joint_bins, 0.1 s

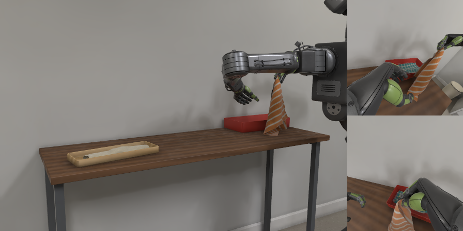R joints 89 51 -80 119 69 -51 88, 480 -44 297, -3 67 -74, 100 4 -1, 0, tips 15 44 125, 27 49 125, 4 49 126, -13 47 122, -27 49 109. L joints 86 80 -102 118 132 -23 9, 414 178 204, -17 -80 -58, -98 21 0, 45, tips 15 -17 124, 21 -77 126, 4 -77 125, -13 -77 122, -28 -79 110. Torso joints 406. Base. Camera -851 1285 376, 88 -45 -16, -46 -89 0

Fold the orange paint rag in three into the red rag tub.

115 130 143 130 131 122 119 0 128 128 128 128 128 128 128 128 128 128 128 128 128 128 128 128 128 128 128 128 128 127 120 128 128 128 128 128 128 128 128 128 128 128 128 128 128 128 128 128 128 128
